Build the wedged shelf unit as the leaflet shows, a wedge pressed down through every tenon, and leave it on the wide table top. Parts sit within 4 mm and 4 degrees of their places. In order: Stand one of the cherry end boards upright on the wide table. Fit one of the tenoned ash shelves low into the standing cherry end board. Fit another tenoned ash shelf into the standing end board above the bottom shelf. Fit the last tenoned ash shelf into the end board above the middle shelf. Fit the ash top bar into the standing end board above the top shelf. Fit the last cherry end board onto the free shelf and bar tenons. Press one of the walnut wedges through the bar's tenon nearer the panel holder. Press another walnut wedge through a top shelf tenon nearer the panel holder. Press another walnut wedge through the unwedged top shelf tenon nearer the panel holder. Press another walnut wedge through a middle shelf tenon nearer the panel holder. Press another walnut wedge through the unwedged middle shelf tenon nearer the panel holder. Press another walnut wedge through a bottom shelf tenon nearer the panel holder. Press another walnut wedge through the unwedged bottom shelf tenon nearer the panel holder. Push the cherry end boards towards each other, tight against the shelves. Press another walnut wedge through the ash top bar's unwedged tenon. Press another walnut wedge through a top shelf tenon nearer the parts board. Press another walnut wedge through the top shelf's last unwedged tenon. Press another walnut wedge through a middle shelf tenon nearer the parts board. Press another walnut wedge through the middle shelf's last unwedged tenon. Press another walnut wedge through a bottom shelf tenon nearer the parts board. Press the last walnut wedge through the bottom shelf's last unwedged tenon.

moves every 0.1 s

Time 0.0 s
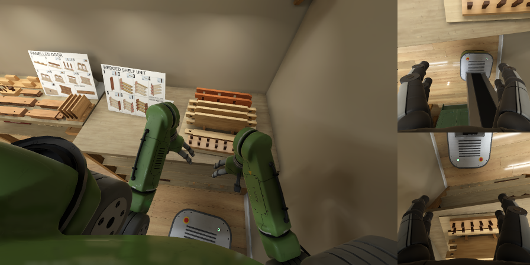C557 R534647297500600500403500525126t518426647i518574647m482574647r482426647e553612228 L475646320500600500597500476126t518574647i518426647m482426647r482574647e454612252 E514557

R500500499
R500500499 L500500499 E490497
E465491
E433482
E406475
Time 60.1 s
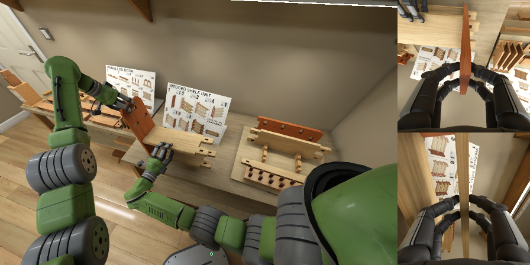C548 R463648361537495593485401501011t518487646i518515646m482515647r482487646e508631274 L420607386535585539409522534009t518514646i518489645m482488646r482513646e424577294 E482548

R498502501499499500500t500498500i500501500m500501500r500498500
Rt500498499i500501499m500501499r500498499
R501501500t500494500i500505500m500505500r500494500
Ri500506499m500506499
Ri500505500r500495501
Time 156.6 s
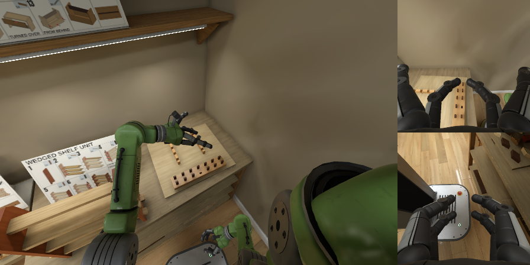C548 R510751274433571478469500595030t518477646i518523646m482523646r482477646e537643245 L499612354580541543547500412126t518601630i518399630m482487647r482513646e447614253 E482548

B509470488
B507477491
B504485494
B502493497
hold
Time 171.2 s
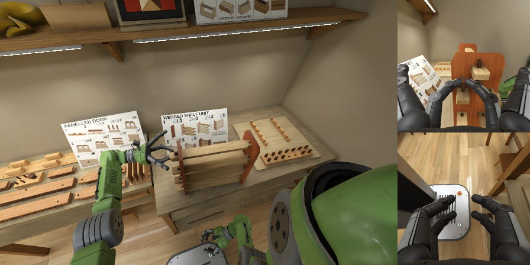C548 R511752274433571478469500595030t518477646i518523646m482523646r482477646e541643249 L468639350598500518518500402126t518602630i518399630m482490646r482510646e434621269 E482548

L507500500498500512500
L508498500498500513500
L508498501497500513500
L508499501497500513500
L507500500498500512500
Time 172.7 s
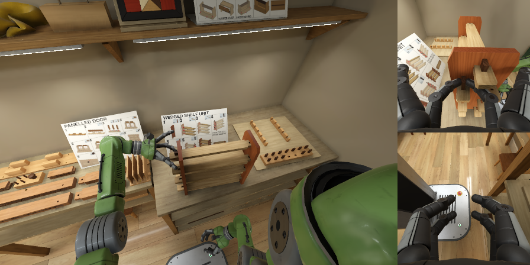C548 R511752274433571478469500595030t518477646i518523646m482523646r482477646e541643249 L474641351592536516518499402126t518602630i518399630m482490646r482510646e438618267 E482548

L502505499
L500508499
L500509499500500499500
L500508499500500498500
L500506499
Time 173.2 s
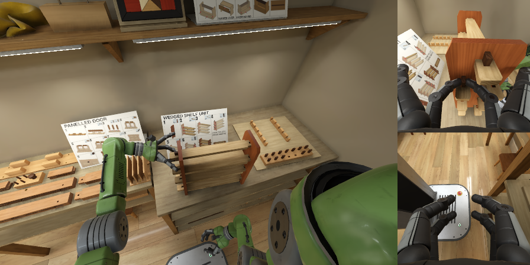C548 R511752274433571478469500595030t518477646i518523646m482523646r482477646e541643249 L474645351592537516517499401126t518602630i518399630m482490646r482510646e438619267 E482548

L500504499
L500502499
hold
hold
hold
Lm500494500r500506500
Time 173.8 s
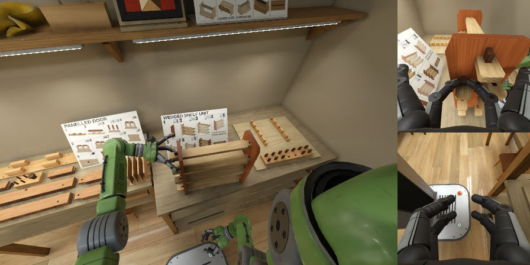C548 R511752274433571478469500595030t518477646i518523646m482523646r482477646e541643249 L474647351592536516517499402126t518602630i518399630m482490646r482510646e438620267 E482548

Lm500492500r500508500
Lm500493499r500507499
Lm500496500r500504500
Lm500501501r500499501
Lm500503501r500497501
Lr500496501
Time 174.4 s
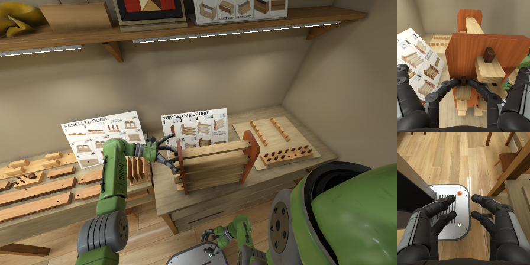C548 R511752274433571478469500595030t518477646i518523646m482523646r482477646e541643249 L474647351592536516517499402126t518602630i518399630m482484646r482516646e438620267 E482548

Lt500499500m500503500
hold
hold
L497499498
L492498497
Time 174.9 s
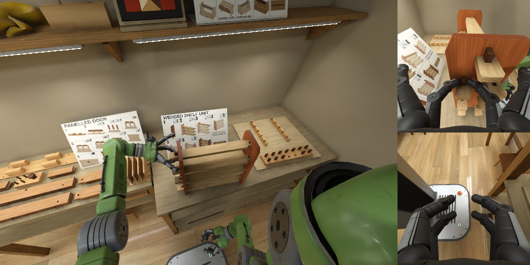C548 R511752274433571478469500595030t518477646i518523646m482523646r482477646e541643249 L473647351592536516517499402126t518601630i518399630m482487646r482513647e438619267 E482548

L483495496t500499501
L475491494
L475480494501499500500
L481468495t500501500
L493453497500499500500
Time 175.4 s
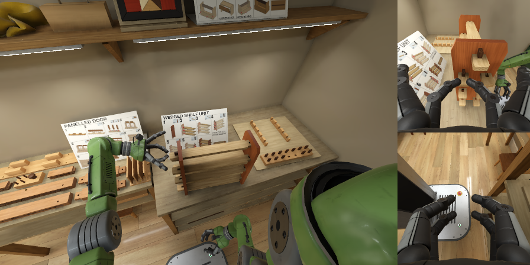C548 R511752274433571478469500595030t518477646i518523646m482523646r482477646e541643249 L463638349592536517519500402126t518600631i518399630m482487646r482513647e434616266 E482548

L504443499500498500500t500501499
L518447501500496500500
L529457503500494501500
L543474505499491501500
L554487507500488501500
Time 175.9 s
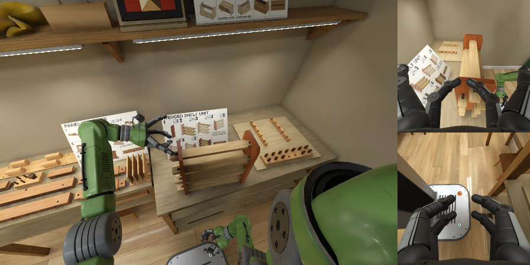C548 R511752274433571478469500595030t518477646i518523646m482523646r482477646e541643249 L471615350589538524526500404126t518601630i518399630m482487646r482513647e439611263 E482548

L558495508500486501500
L555498507501487502500
L541500505501490501500
L525500503500494500500
L511500501500497500500
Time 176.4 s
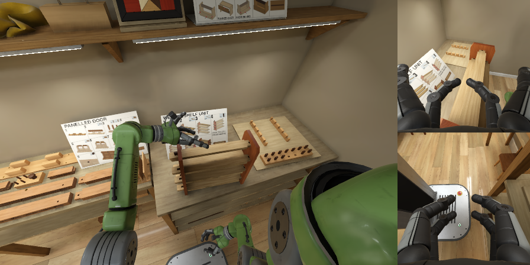C548 R511752275433571478469500595030t518477646i518523646m482523646r482477646e540643250 L498613355581540542546500411126t518601630i518399630m482487646r482513647e449615257 E482548

hold
hold
hold
hold
hold
L500500499 B500498499
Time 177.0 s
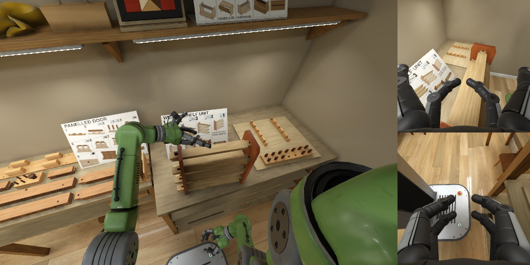C548 R511752275433571478469500595030t518477646i518523646m482523646r482477646e541643250 L499613355581540543547500412126t518601630i518399630m482487646r482513647e449615256 E482548

B501494498
B502487496
B503480494
B505473492
B506467489
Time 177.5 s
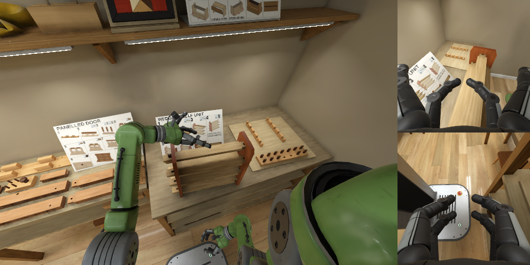C548 R512752275433571478469500595030t518477646i518523646m482523646r482477646e544643251 L499613356581540543547500412126t518601630i518399630m482487646r482513647e452615258 E482548

B506462487
B506457486
B508452485
B508447483
B509443481
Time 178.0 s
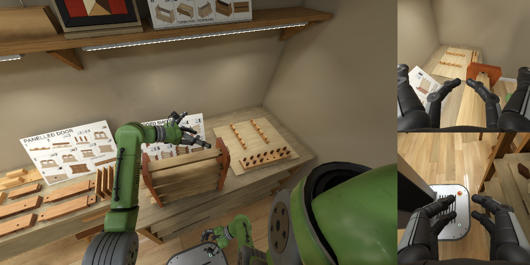C548 R512752275433571478469500595030t518477646i518523646m482523646r482477646e542643250 L499613356581540543547500412126t518601630i518399630m482487646r482513647e450615256 E482548

B509440481
B510438480
B509436479
B509436479
B510436479
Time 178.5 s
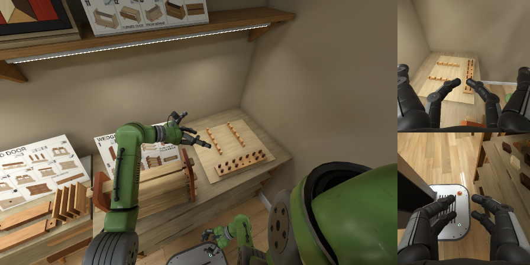C548 R511752274433571478469500595030t518477646i518523646m482523646r482477646e541643249 L499614355581540543547500412126t518601630i518399630m482487646r482513647e449615255 E482548

B510436479
B509437480
B509439481
B509443481
B509446482
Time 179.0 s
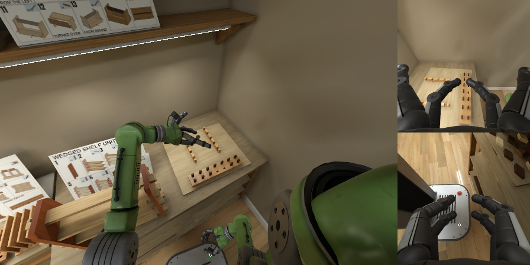C548 R511752274433571478469500595030t518477646i518523646m482523646r482477646e543643250 L498614355581540543547500412126t518601630i518399630m482487646r482513647e452615257 E482548

B508449484
B507454485
B506459487
B506465489
B505471491
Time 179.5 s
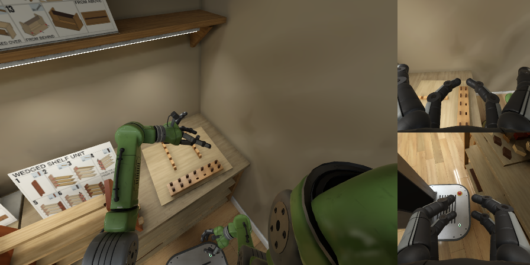C548 R510752274433571478469500595030t518477646i518523646m482523646r482477646e542643250 L498614355581540543547500412126t518601630i518399630m482487646r482513647e450615256 E482548

B504477492
B502483494
B501490497
hold
hold
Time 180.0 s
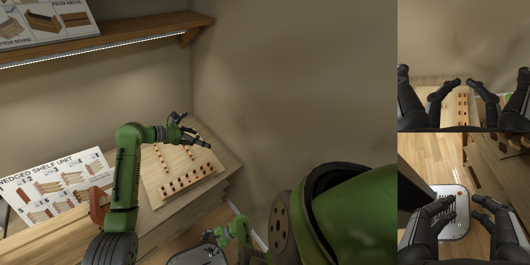C548 R510752274433571478469500595030t518477646i518523646m482523646r482477646e540643249 L498614355581540543547500412126t518601630i518399630m482487646r482513647e448615255 E482548

hold
hold
hold
hold
hold
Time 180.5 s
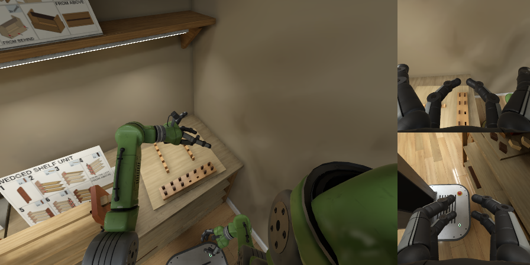C548 R511752274433571478469500595030t518477646i518523646m482523646r482477646e541643250 L499613355581540543547500412126t518601630i518399630m482487646r482513647e450615256 E482548

hold
hold
L498508498
L497520499
L496537499
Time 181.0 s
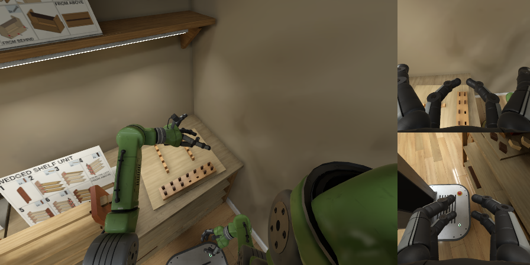C548 R511752275433571478469500595030t518477646i518523646m482523646r482477646e541643250 L498618355581540543547500412126t518601630i518399630m482487646r482513647e449617255 E482548

L494551500500499500500
L493561500
L492564499500499500500
L492565499
L492565500500498500500
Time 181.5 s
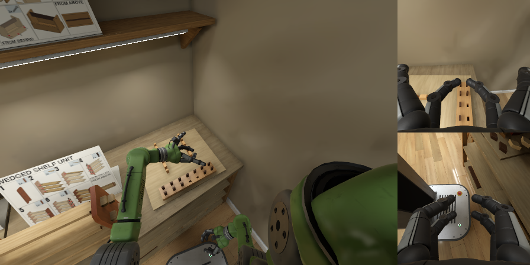C548 R511752275433571478469500595030t518477646i518523646m482523646r482477646e541643250 L494650356581540544548500412126t518601630i518399630m482487646r482513647e448626251 E482548

L492564500
L492563499500499501500
L494557499
L496550499500499501500
L498540499
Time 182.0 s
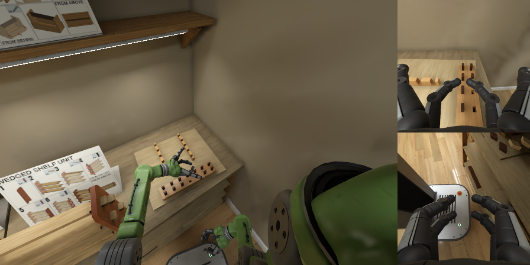C548 R511752274433571478469500595030t518477646i518523646m482523646r482477646e541643249 L491682356580540545549500413126t518601630i518399630m482487646r482513647e447633255 E482548

L499531499
L499520499
L500512498
L500506499
hold
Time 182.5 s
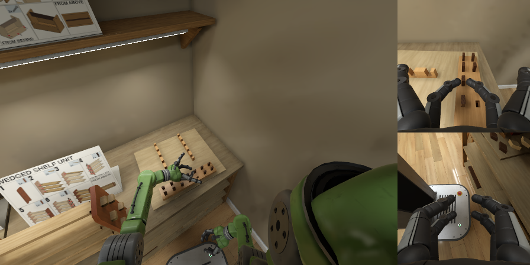C548 R511752274433571478469500595030t518477646i518523646m482523646r482477646e541643249 L491693356579541545550500413126t518601630i518399630m482487646r482513647e447635258 E482548

hold
hold
hold
Re502494508 L504502500e501492506
L507506502e502492509
L509510504
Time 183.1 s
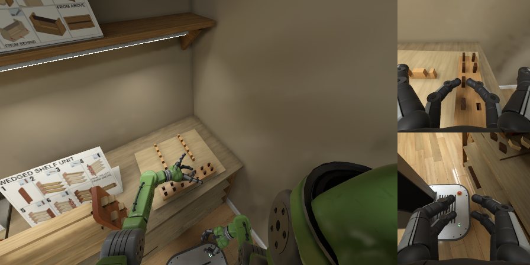C548 R511754275433571478469500595030t518477646i518523646m482523646r482477646e542643252 L492696357579541545550500413126t518601630i518399630m482487646r482513647e447634260 E482548

L508512503
L505508502
L502505500
L501502499
hold
hold
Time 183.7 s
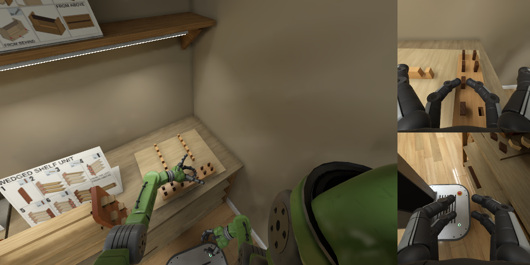C548 R511754274433571478469500595030t518477646i518523646m482523646r482477646e541643251 L495700358579541545550500413126t518601630i518399630m482487646r482513647e448634264 E482548

hold
hold
hold
L499500499
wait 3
Lm500510497r500489496
hold
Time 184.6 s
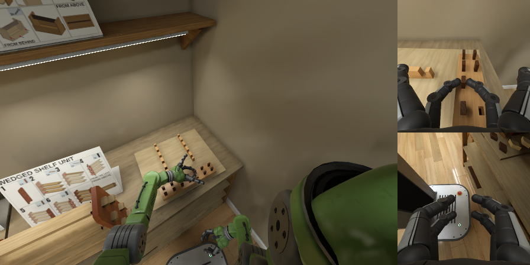C548 R511754274433571478469500595030t518477646i518523646m482523646r482477646e541643251 L494700358579541545550500413126t518601630i518399630m482488646r482512646e448635264 E482548

Lm500511496r500489496
Lm500514494r500486494
Lr500485493
hold
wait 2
Lt500501500r500486494
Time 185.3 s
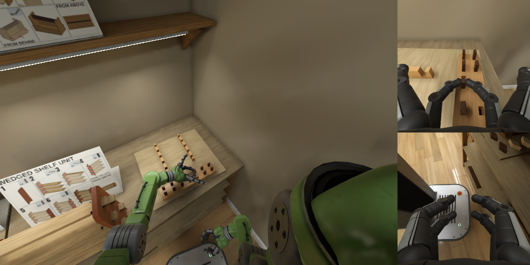C548 R511754274433571478469500595030t518477646i518523646m482523646r482477646e541643251 L494700358579541545550500413126t518601630i518399630m482490646r482510646e448635264 E482548

hold
hold
L500495499
L500489499
L500479499
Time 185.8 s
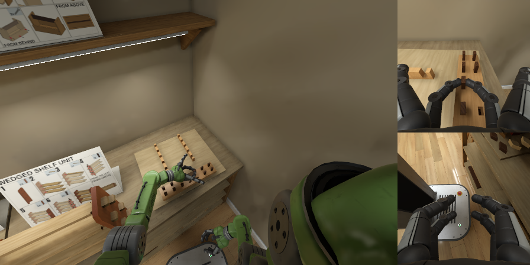C548 R511754274433571478469500595030t518477646i518523646m482523646r482477646e541643251 L494698358579541545550500413126t518602630i518399630m482490646r482510646e448634262 E482548

L499469499501500499500
L497455498501501499500
L495442498501502498500
L493433497501502498500
L491430496501503497500
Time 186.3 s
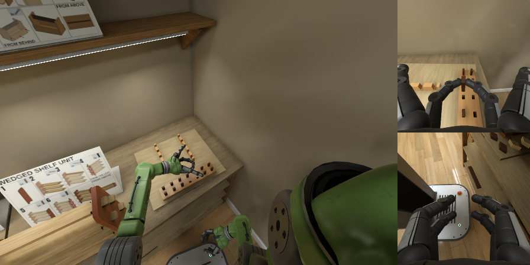C548 R511754274433571478469500595030t518477646i518523646m482523646r482477646e541643251 L492672357580539545549500413126t518602630i518399630m482490646r482510646e448631254 E482548

L484430494501505496500
L476433492502507494500
L468437490503509492500
L462438489503511491500
L460439488503512490500
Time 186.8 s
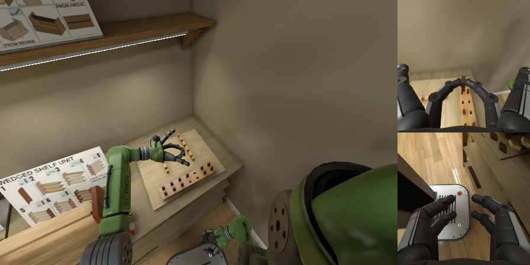C548 R511754275433571478469500595030t518477646i518523646m482523646r482477646e541643251 L481640354588530537539499408126t518602630i518399630m482490646r482510646e442623256 E482548

L460440487504512490500
L462442487504512491500
L464446488503511492500
L473459491502508493500
L483474494502505495500
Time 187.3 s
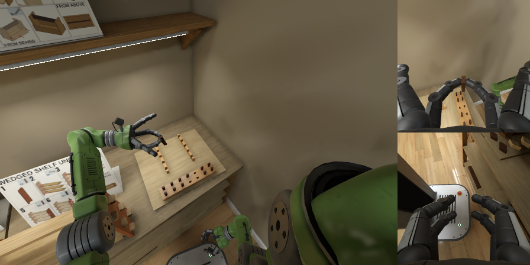C548 R511754274433571478469500595030t518477646i518523646m482523646r482477646e542643251 L461610347597514520521500402126t518602630i518399630m482490646r482510646e432611265 E482548

L492487497
hold
L501498499
hold
hold
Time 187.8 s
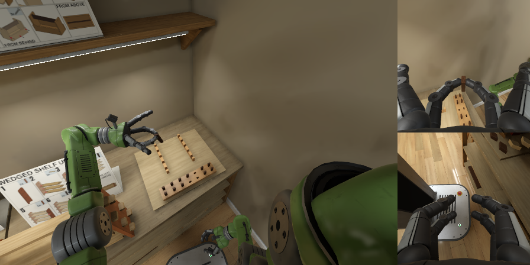C548 R511754274433571478469500595030t518477646i518523646m482523646r482477646e542643251 L458605346598510517518500402126t518602630i518399630m482490646r482510646e430610267 E482548

hold
B500502500
B498506502
B496513505
B494520507
B492527509
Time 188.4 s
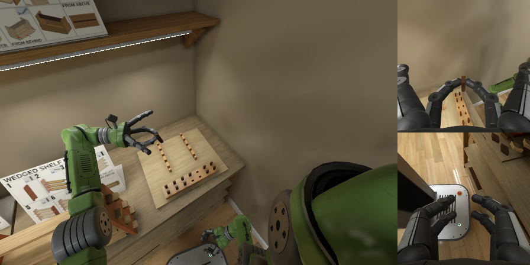C548 R510754274433570478469500595030t518477646i518523646m482523646r482477646e539643249 L458605345598511517517500402126t518602630i518399630m482490646r482510646e428610264 E482548

B490533512
B489539514
B487544515
B486549517
B484553519
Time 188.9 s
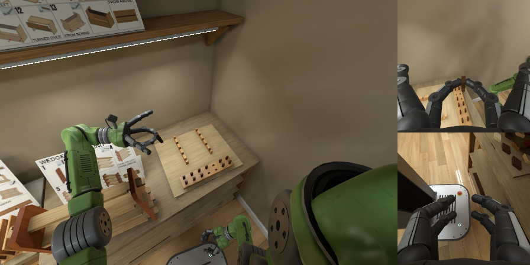C548 R511754274433571478469500595030t518477646i518523646m482523646r482477646e541643251 L458605346598510517517500402126t518602630i518399630m482490646r482510646e430610266 E482548

B483557520
B482560521
B481562522
B481564523
B481565523
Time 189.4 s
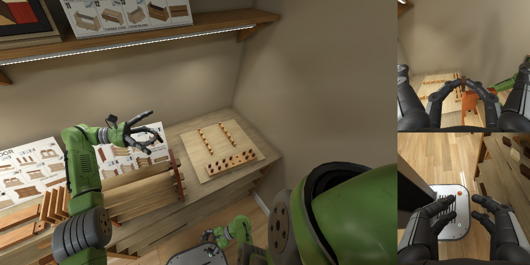C548 R511754274433571478469500595030t518477646i518523646m482523646r482477646e542643251 L458605346598510517518500402126t518602630i518399630m482490646r482510646e431610266 E482548

B480565523
B480564522
B481563522
B482561521
B483558520
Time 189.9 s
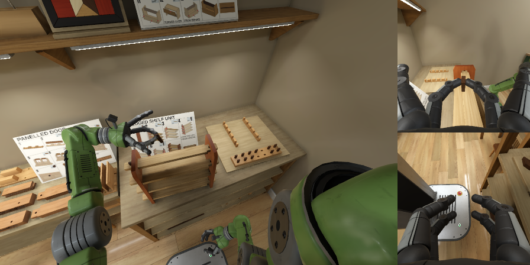C548 R511754274433571478469500595030t518477646i518523646m482523646r482477646e542643251 L458605346598510517518500402126t518602630i518399630m482490646r482510646e431610267 E482548

L502500500 B484555519
B485550518
B486545516
B488540514
B490535512
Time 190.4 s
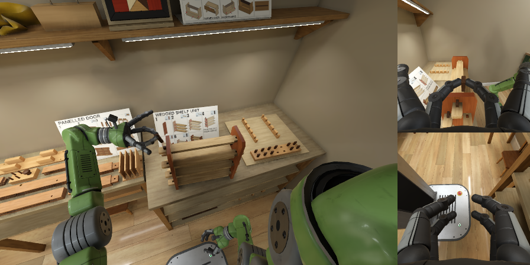C548 R512754275433571478469500595030t518477646i518523646m482523646r482477646e543643252 L458605346598510517518500402126t518602630i518399630m482490646r482510646e432610267 E482548

B492529510
B494522508
B496515506
B497509503
hold
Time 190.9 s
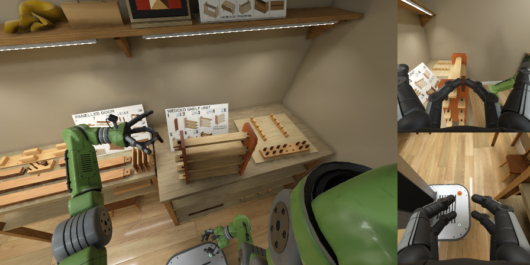C548 R512754275433571478469500595030t518477646i518523646m482523646r482477646e543643252 L458605346598510517518500402126t518602630i518399630m482490646r482510646e432610267 E482548

hold
hold
hold
hold
hold
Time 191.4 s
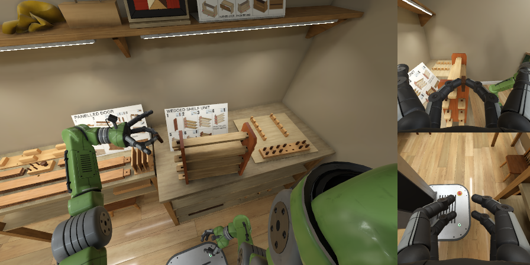C548 R511754274433571478469500595030t518477646i518523646m482523646r482477646e541643251 L458605346598510517518500402126t518602630i518399630m482490646r482510646e430610266 E482548

L500510499500500498500
L502524500501500496500
L504541501501500494500
L505554502501499492500
L507557502501499491500
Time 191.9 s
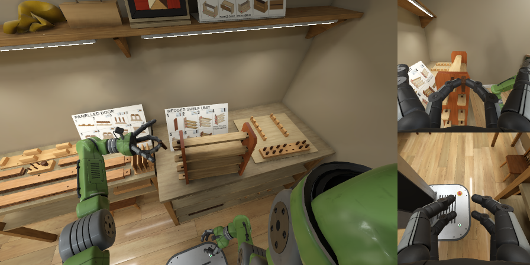C548 R511754274433571478469500595030t518477646i518523646m482523646r482477646e542643251 L459618347598503517517500402126t518602630i518399630m482490646r482510646e431616266 E482548

L509552502501499492500
L514536502501499495500
L518520502
L519508502500500500500
L517503501
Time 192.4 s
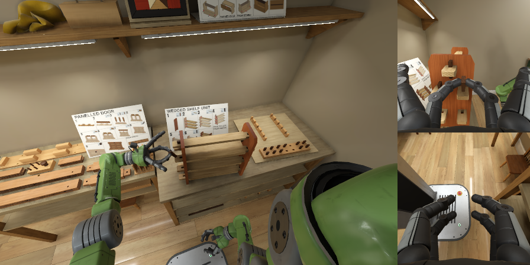C548 R511754274433571478469500595030t518477646i518523646m482523646r482477646e542643251 L466638348598492518518499402126t518602630i518399630m482490646r482510646e433622268 E482548

L512501501
L506501500
L502500500
hold
hold
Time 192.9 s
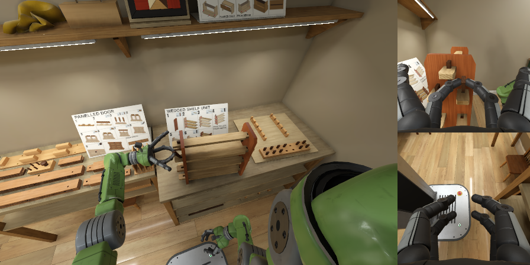C548 R511754274433571478469500595030t518477646i518523646m482523646r482477646e542643251 L470639349598493518518499402126t518602630i518399630m482490646r482510646e435623268 E482548

hold
hold
hold
L501499498
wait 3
L502501500
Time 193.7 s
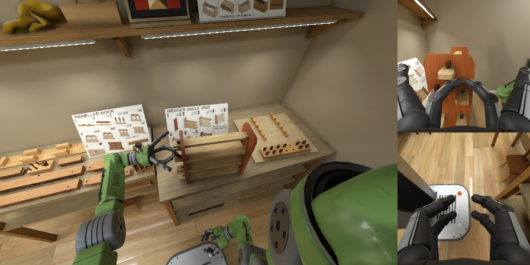C548 R511754274433571478469500595030t518477646i518523646m482523646r482477646e542643251 L470639349598493518518499402126t518602630i518399630m482490646r482510646e435623268 E482548

L503502500500500502500
L505502500500500505500
L506502500499500507500
L507501501498499510500
L507499500498499512500
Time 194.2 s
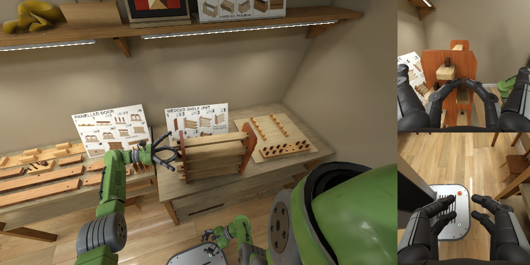C548 R511754274433571478469500595030t518477646i518523646m482523646r482477646e542643251 L473641350598505519519500402126t518602630i518399630m482490646r482510646e436623267 E482548

L508498500498500513500
L508498500498500513500
L508499500498500513500
L507500500498500512500
L505501500499500508500
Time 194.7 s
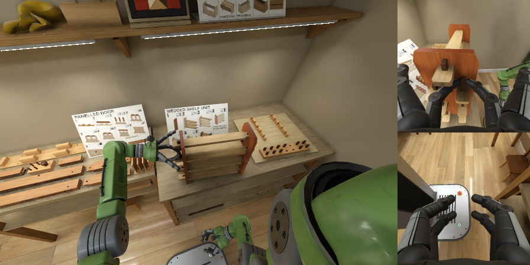C548 R511754274433571478469500595030t518477646i518523646m482523646r482477646e541643251 L477641350594528518519500402126t518602630i518399630m482490646r482510646e439620265 E482548

L503501500500500505500
hold
hold
hold
L501500499499500501500
L502501499499501502500
